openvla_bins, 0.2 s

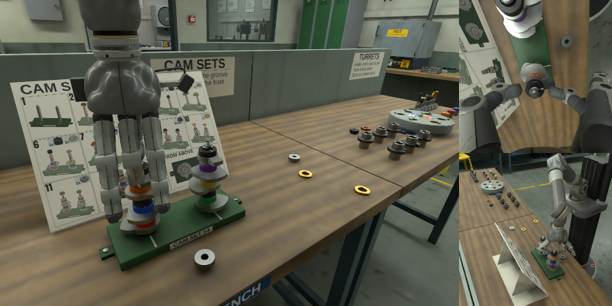R -154 27 426, -1 90 44, 31 42 -85, 46, tips 0 -36 158, 30 112 167, 0 33 160, -30 108 169. Camera 362, 3 -90 -43

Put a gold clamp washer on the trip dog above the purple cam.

130 117 125 128 128 128 81 128 128 128 128 130 127 128 128 128 128 135 123
